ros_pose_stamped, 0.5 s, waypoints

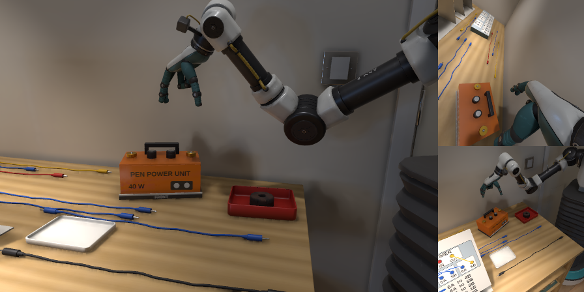R 515 -484 1054, 0 0 -100, 72 -70 0, 96, tips 16 -12 123, 24 106 124, 6 107 126, -10 40 66, -22 39 59. Base. Camera 540 362 1138, -15 -96 -23, -99 14 3
pose: {position: {x: 0.5150, y: -0.4843, z: 1.0540}, orientation: {x: 0.921, y: 0.389, z: 0.002, w: 0.000}}
gripper: {position: 0.0960}
thumb: {thumb_x: 0.0155, thumb_y: -0.0119, thumb_z: 0.1226}
index: {index_x: 0.0241, index_y: 0.1058, index_z: 0.1241}
middle: {middle_x: 0.0060, middle_y: 0.1068, middle_z: 0.1256}
ring: {ring_x: -0.0100, ring_y: 0.0399, ring_z: 0.0658}
little: {little_x: -0.0218, little_y: 0.0394, little_z: 0.0593}
base: {forward: 0.0000, left: 0.0000, turn_left: 0.000}

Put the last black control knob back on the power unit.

pose: {position: {x: 0.5086, y: -0.4874, z: 1.0609}, orientation: {x: 0.928, y: 0.372, z: 0.002, w: -0.001}}
thumb: {thumb_x: 0.0156, thumb_y: -0.0121, thumb_z: 0.1226}
index: {index_x: 0.0240, index_y: 0.1060, index_z: 0.1240}
middle: {middle_x: 0.0060, middle_y: 0.1067, middle_z: 0.1257}
ring: {ring_x: -0.0100, ring_y: 0.0400, ring_z: 0.0659}
little: {little_x: -0.0216, little_y: 0.0394, little_z: 0.0593}
base: {forward: -0.0001, left: -0.0001, turn_left: 0.000}
